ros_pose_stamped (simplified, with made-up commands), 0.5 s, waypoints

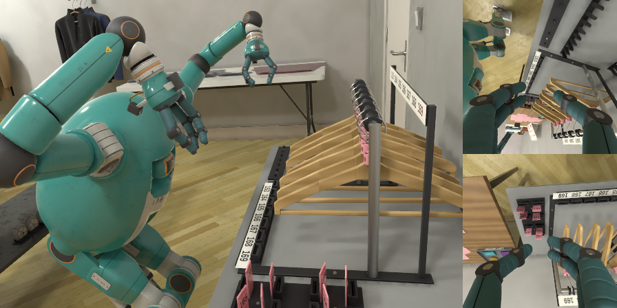R 396 -332 311, 45 1 -89, -3 100 0, 22, tips 0 -20 145, 12 19 147, -12 19 147. L 391 357 305, 16 -52 -84, 95 32 -1, 42, tips 0 30 145, 12 -29 147, -12 -29 146. Base. Camera 686 -1038 547, -28 90 -33, 96 26 -10
right_pose: {position: {x: 0.3956, y: -0.3317, z: 0.3114}, orientation: {x: -0.014, y: 0.973, z: 0.003, w: 0.230}}
right_gripper: {position: 0.0225}
right_thumb: {thumb_x: 0.0000, thumb_y: -0.0202, thumb_z: 0.1454}
right_index: {index_x: 0.0115, index_y: 0.0193, index_z: 0.1468}
right_middle: {middle_x: -0.0115, middle_y: 0.0195, middle_z: 0.1468}
left_pose: {position: {x: 0.3911, y: 0.3575, z: 0.3047}, orientation: {x: 0.560, y: 0.779, z: -0.169, w: 0.227}}
left_gripper: {position: 0.0415}
left_thumb: {thumb_x: 0.0000, thumb_y: 0.0298, thumb_z: 0.1455}
left_index: {index_x: 0.0115, index_y: -0.0291, index_z: 0.1468}
left_middle: {middle_x: -0.0115, middle_y: -0.0286, middle_z: 0.1463}
base: {forward: 0.0000, left: 0.0000, turn_left: 0.000}

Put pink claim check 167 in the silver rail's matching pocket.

right_pose: {position: {x: 0.4278, y: -0.3358, z: 0.2402}, orientation: {x: 0.256, y: 0.950, z: 0.011, w: 0.176}}
right_gripper: {position: 0.0223}
right_thumb: {thumb_x: 0.0000, thumb_y: -0.0203, thumb_z: 0.1453}
right_index: {index_x: 0.0115, index_y: 0.0191, index_z: 0.1469}
right_middle: {middle_x: -0.0115, middle_y: 0.0190, middle_z: 0.1467}
left_pose: {position: {x: 0.3910, y: 0.3570, z: 0.3049}, orientation: {x: 0.560, y: 0.779, z: -0.169, w: 0.227}}
left_gripper: {position: 0.0412}
left_thumb: {thumb_x: 0.0000, thumb_y: 0.0299, thumb_z: 0.1454}
left_index: {index_x: 0.0115, index_y: -0.0284, index_z: 0.1468}
left_middle: {middle_x: -0.0115, middle_y: -0.0287, middle_z: 0.1462}
